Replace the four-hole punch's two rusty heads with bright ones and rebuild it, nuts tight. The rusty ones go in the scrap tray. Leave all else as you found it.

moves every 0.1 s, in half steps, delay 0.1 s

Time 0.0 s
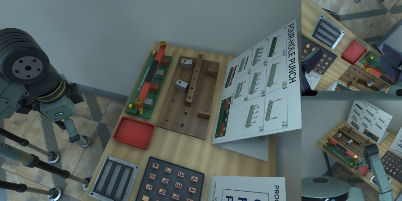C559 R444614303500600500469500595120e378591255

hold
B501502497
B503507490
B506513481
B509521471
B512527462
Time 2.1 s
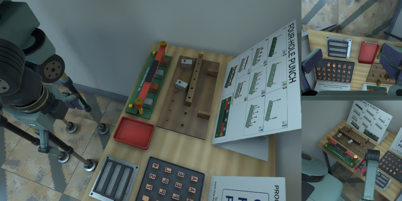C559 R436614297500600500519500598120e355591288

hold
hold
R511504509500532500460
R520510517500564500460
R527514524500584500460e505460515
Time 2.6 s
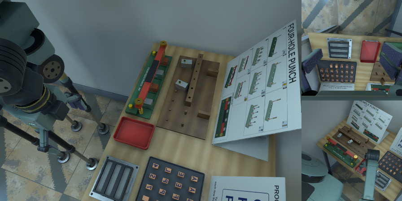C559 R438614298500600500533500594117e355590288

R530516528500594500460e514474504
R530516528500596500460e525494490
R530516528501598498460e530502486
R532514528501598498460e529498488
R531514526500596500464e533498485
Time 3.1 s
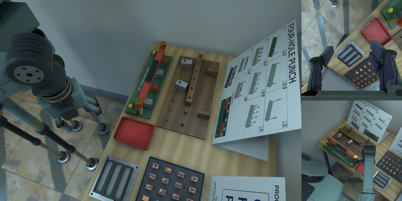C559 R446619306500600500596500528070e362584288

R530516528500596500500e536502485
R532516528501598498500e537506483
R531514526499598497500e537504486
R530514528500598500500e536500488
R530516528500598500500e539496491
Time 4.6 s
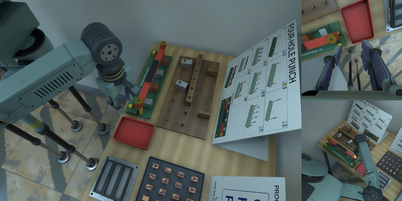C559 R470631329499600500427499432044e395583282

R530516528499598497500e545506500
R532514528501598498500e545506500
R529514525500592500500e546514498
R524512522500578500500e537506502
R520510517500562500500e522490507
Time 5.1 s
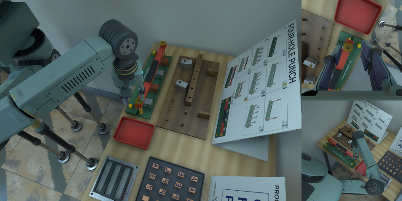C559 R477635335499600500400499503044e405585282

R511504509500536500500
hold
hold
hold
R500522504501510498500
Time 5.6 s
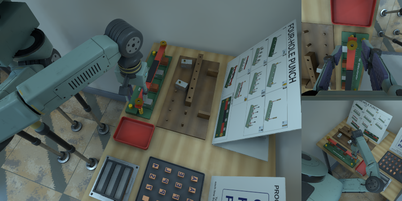C559 R479635337499600500403499524044e408583283

R500544507499518497500
R500552507
R501544503500504500500
R500526500
hold
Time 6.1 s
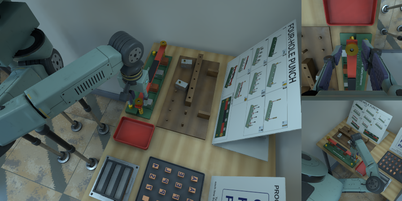C559 R479646338500600500405500532044e408585282

hold
hold
R500500500500500500465
hold
hold
hold
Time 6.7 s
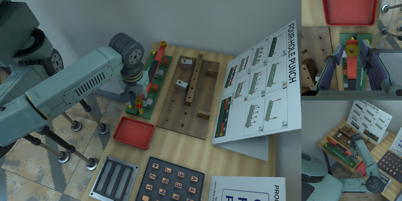C559 R479646338500600500405500532035e408585282

hold
hold
hold
hold
R500500500500494500500
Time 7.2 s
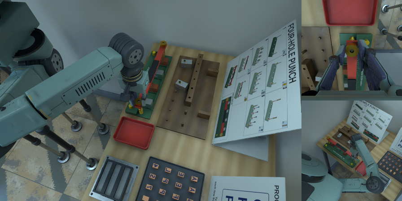C559 R479646338500600500405500532028e408585282

R500500500500466500500
R500500500500430500500
R500500500500404500500e514546485
R500500500500390500500
R500500500500386500500
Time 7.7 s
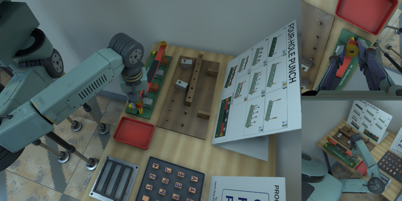C559 R479646338500600500402500479027e410591280

R500500500500386500500
R500500500500384500500e508522495
R500500500500384500500e506512499
R500500500500384500500e499494502
R501500498500384500500
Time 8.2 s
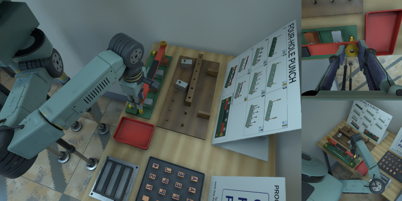C559 R479646338500600500471500404027e413600278

R501500498498384499500e497494501
R501500498498384499500e500500500
R501500498498386499500e497494501
R501500498498386499500e500500500
R501500498498386499500e497494501
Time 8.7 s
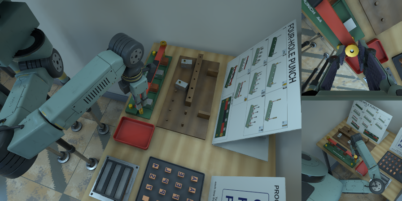C559 R479646338500600500569500427027e413600278

R501500498498382499500e503506499
R501500498498386499500e500500500
R501500498500384500500e500500500
R503500499500384500500e497492501
R502500501500386500500e501504498
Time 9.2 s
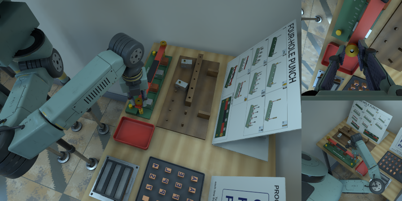C559 R479646338500600500597500525027e413600278

R502500501500386500500e498498499
R502500501500386500500e498498499
R500500500500384500500e496494500
R500500500500386500500e498500499
R500500500500398500500
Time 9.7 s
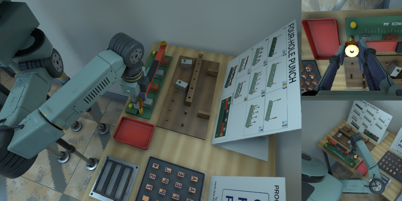C559 R479646338500600500525500597027e413599278

R502500501500414500500
R500500500500446500500
hold
hold
hold
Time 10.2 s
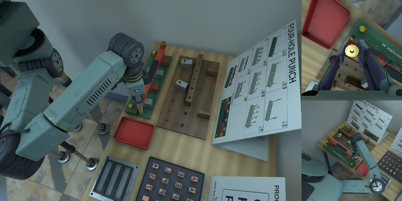C559 R479646338500600500474500597027e415604278

R500500500500500500510
R500500500500500500509
hold
hold
hold
hold
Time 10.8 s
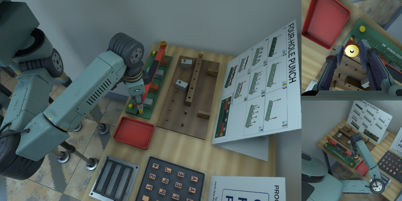C559 R479646338500600500474500597037e415604278

R500500500500520500500
R500500500500554500500
R500500500500584500500
R500498500501604498500e480452509
R500500500501612498500
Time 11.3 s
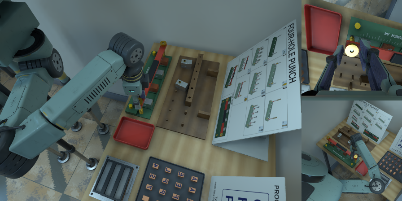C559 R479646338500600500518500598037e414600278

R500500500500616500500
R500500500502616501500
R500498500501616498500e492482505
R500500500500614500500e497494501
R500500500500616500500e500500500
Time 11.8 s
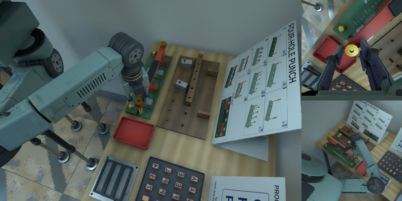C559 R479646338500600500594500533037e410589281

R500500500500618500500e500502500
R500500500501616498500e497500501
R500500500501616498500e501506498
R500500500500614500500e499494502
R500500500500616500500e502500501
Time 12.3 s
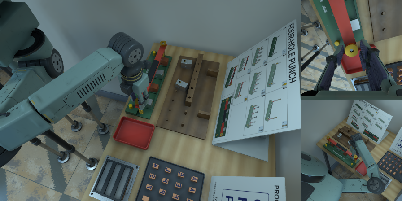C559 R479646338500600500574500433037e409589281

R500500500500614500500e499496502
R500500500501616498500e501506498
R500500500500616500500e501504498
R500500500502616501500e501504498
R500500500500614500500e499496502
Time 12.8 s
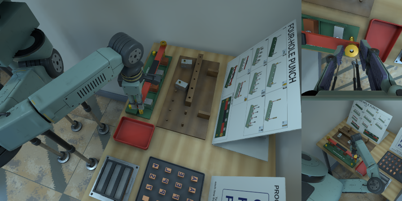C559 R479646338500600500479500402037e409589281

R500500500500618500500e499496502
R500500500500618500500e501504498
R500500500500618500500e500498500
R500500500500616500500e501504498
R500500500500610500500e499494502
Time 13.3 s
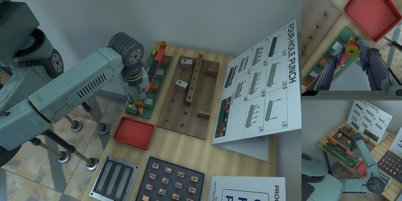C559 R479646338500600500404500471037e409589281

R500500500500598500500
R500500500500570500500
R500500500500534500500
hold
hold
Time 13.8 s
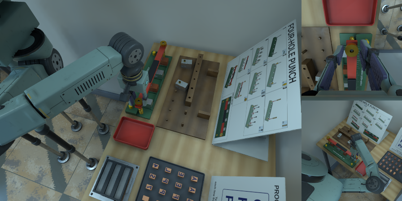C559 R479646338500600500406500533037e408584282

hold
R500500500500498500472
hold
R500500500500500500500
hold
hold
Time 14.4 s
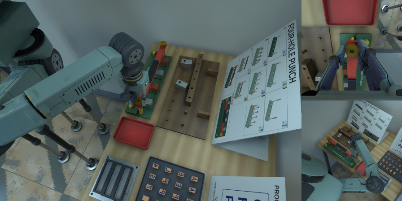C559 R479646338500600500405500532028e408584282

hold
hold
hold
R500500500500482500500
R500500500500448500500
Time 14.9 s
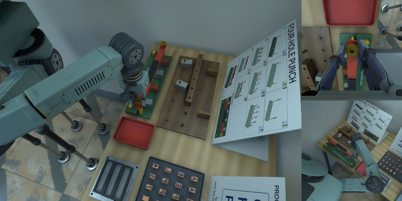C559 R479646338500600500404500528027e408585282

R500500500500414500500e512546484
R500500500500396500500
R500498500500386500500
R500498500500384500500
R500498500500384500500e511532493
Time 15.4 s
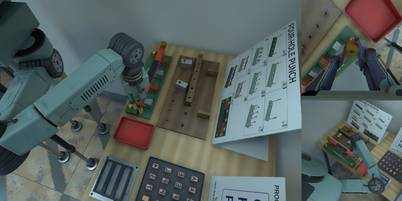C559 R479646338500600500420500440027e412597279

R500498500500386500500e505516496
R500498500500384500500e500500500
R500498500500384500500e498500499
R500498500500386500500e504512498
R500498500500384500500e501504498
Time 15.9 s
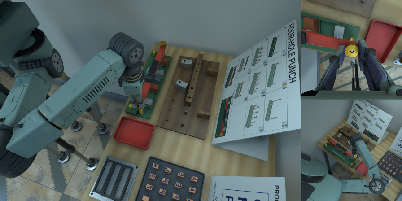C559 R479646338500600500501500400027e413599278

R501498498500382500500e500500500
R501498498500382500500e497494501
R501498498500382500500e500500500
R501498498500384500500e497494501
R501498498500382500500e500500500
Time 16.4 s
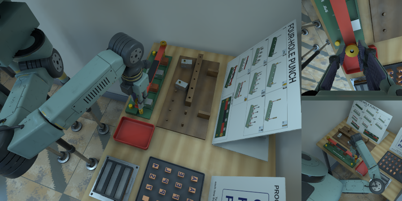C559 R479646338500600500588500453027e413600278

R501498498500384500500e500498500
R501498498500386500500e501504498
R501498498500386500500e499494502
R503498499500384500500e500498500
R503498499500384500500e500496500
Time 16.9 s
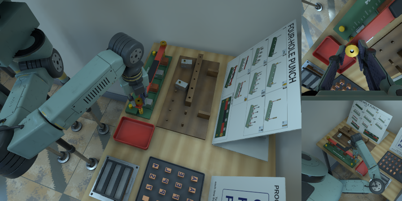C559 R479645338500600500578500563027e413599278

R503498499500384500500e501502498
R502498501500386500500e498496499
R502498501501390498500e503508499
R502498501501400498500
R502498501500428500500
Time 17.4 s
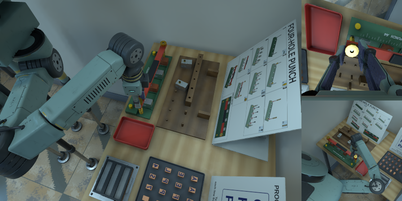C559 R479645338500600500498500600027e413600278

R502498501500466500500
hold
R500498500501500498500
hold
hold
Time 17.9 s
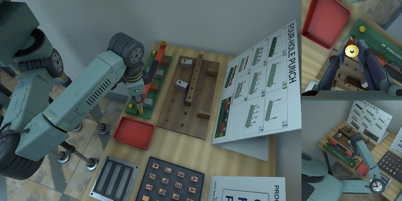C559 R479645338500600500474500597027e415604278

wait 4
R502496501500500500510
R502496501500500500509
hold
hold
R498502499500518500500
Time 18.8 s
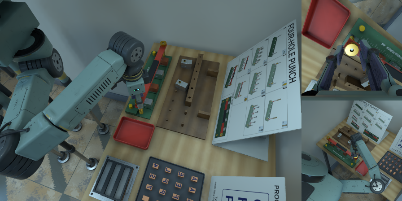C559 R480645338500600500474500597037e415603278

R498502499500552500500
R500500500500584500500
R500500500500606500500e481454507
R500500500500614500500
R500498500500614500500
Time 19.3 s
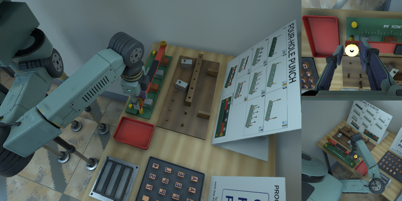C559 R479645338500600500547500588037e412594279

R500500500501616498500
R500500500501618498500e490480505
R500500500500616500500e498500499
R500500500502616501500e500500500
R500500500500614500500e498500499
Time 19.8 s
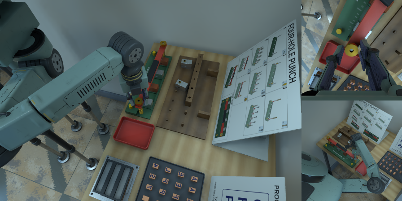C559 R479645338500600500599500512037e410589281

R500498500500614500500e497496501
R500500500500618500500e501504498
R500500500500616500500e497496501
R500500500500614500500e499504497
R500500500500614500500e499504497
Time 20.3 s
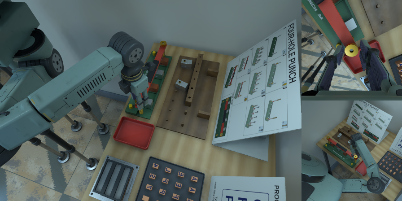C559 R479645338500600500559500419037e409588281

R500500500500616500500e498500499
R500500500500618500500e496492502
R500500500500614500500e497496501
R500500500500614500500e501504498
R500500500500614500500e500500500
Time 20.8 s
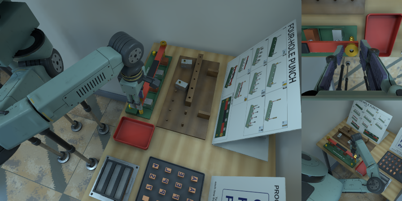C559 R479645338500600500458500409037e409588281

R500500500500614500500e501506498
R500500500500614500500e500500500
R500500500500616500500e501502498
R500500500500610500500
R500500500500598500500e492476509
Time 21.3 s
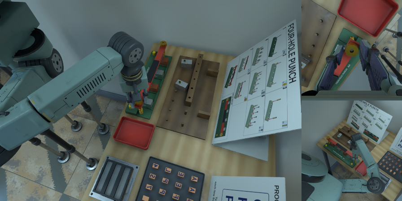C559 R479645338500600500400500501037e409587281

R500500500500570500500e495490504
R500500500500534500500
hold
hold
hold
hold
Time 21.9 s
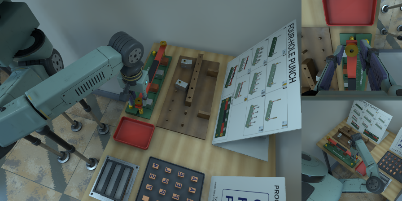C559 R479645338500600500405500532037e408586282

hold
R500502500
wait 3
R500500500500500500472
hold
hold
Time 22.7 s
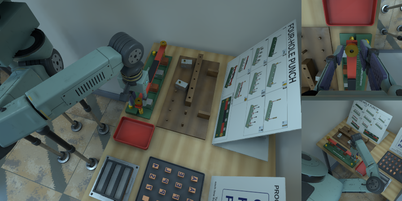C559 R479645338500600500405500532035e408586282

hold
hold
hold
hold
hold
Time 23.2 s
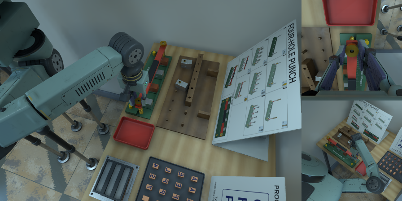C559 R479645338500600500405500532028e408586282

R500500500500480500500
R500500500500448500500
R500500500500416500500e514544485
R500500500500396500500
R500500500500386500500
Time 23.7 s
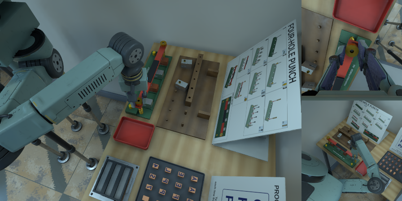C559 R479645338500600500401500488028e410591280

R500500500500386500500
R500500500500386500500e505518496
R500500500500384500500e502512497
R498500499500384500500e497496501
R498500499500382500500e500502500
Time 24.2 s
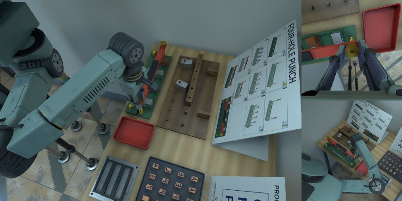C559 R479645338500600500470500404028e413599278

R498500499500384500500e497496501
R498500499500384500500e500502500
R498500499500384500500e497496501
R499500497500384500500e501508498
R499500497500382500500e497496501
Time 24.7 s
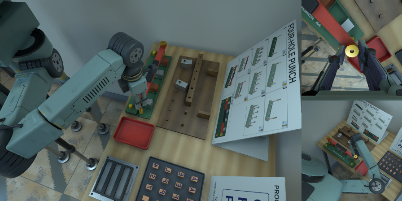C559 R479645338500600500561500421028e413599278

R501498498500384500500e500500500
R501500498498384499500e497494501
R501498498498382499500e501504498
R501498498500386500500e497494501
R501498498500384500500e500500500
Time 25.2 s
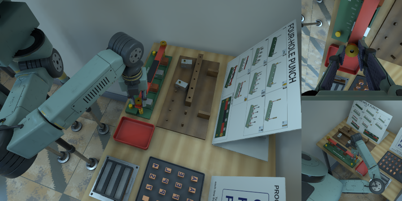C559 R479645338500600500597500524028e413599278

R501498498498384499500e497494501
R501498498498386499500e501504498
R501498498500386500500e498498499
R501498498500384500500e500500500
R503498499501390498500e496490502
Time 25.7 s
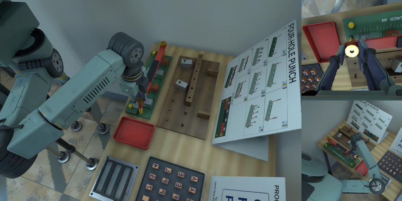C559 R479645338500600500536500593028e413599278

R503498499501402498500
R502500501499430497500e504512498
R502500501501466498500
hold
hold
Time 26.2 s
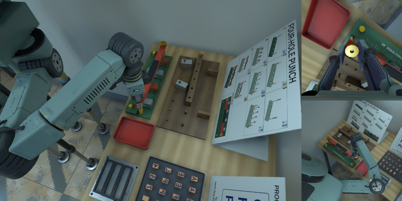C559 R479645338500600500474500597028e413601278

R502500501500500500510
R502500501500500500509
hold
hold
R498500499500506500500
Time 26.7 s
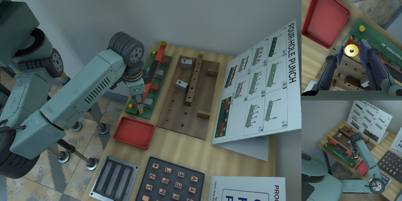C559 R480645338500600500474500597037e414600278

R498500499500536500500
R500500500500570500500
R500500500500596500500
R500498500500610500500e481450512
R500498500500612500500
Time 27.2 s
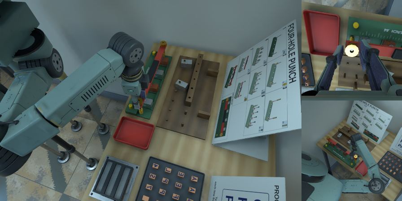C559 R479645338500600500528500596037e412595279

R500500500501614498500e489474507
R500500500501616498500e493488503
R500500500500618500500e498500499
R500500500500616500500e501504498
R500500500501618498500e500504500
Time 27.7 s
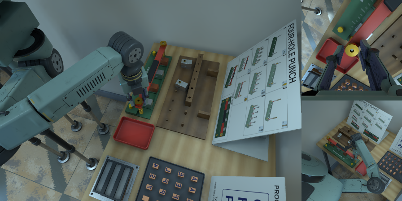C559 R479645338500600500597500523037e409588281

R500500500500616500500e498500499
R500500500502616501500e499496502
R500500500502616501500e500500500
R500500500500616500500e497496501
R500500500500614500500e501506498
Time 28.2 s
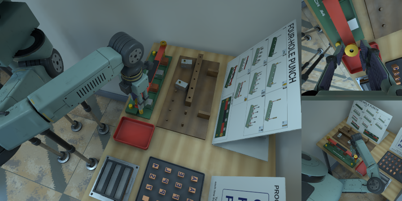C559 R479645338500600500559500419037e409588281

R500500500500614500500e501504498
R500500500500616500500e501504498
R500500500500618500500e501504498
R500500500500614500500e500500500
R500500500500616500500e499496502
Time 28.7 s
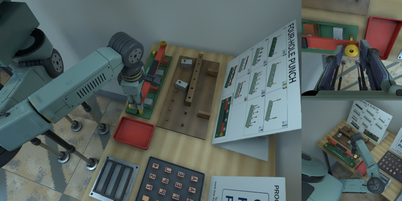C559 R479645338500600500469500405037e409589281

R500500500500616500500e498492503
R500500500500614500500e501504498
R500500500500616500500e500498500
R500500500500614500500e501504498
R500500500500604500500
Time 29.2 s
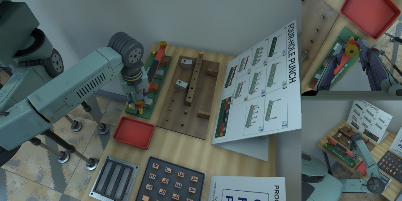C559 R479645338500600500402500481037e409589281

R502500501500586500500e493478507
R500500500500554500500
hold
hold
hold
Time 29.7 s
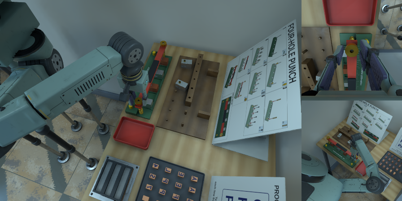C559 R479645338500600500405500532037e408585282

R500500500500500500472
hold
hold
hold
hold
hold
